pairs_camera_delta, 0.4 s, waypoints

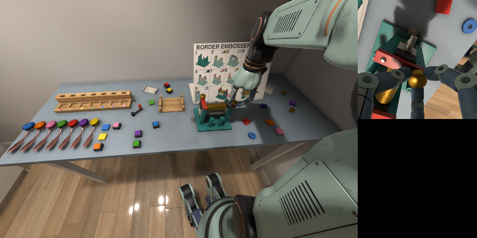R 235 -73 504, -1 62 78, 4 78 -62, 19, tips 0 -18 146, 16 9 146, -15 9 146. Base. Camera 507, 0 -60 -80

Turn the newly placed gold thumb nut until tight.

position x=+0 y=-1 z=-1 rotation rx=+0.0 ry=-0.2 rz=-0.2 grip=+5 thumb thumb_x=+0 thumb_y=-3 thumb_z=+0 index index_x=+3 index_y=+2 index_z=+0 middle middle_x=-3 middle_y=+2 middle_z=+0 | base forward=+0 left=+1 turn_left=+0.0
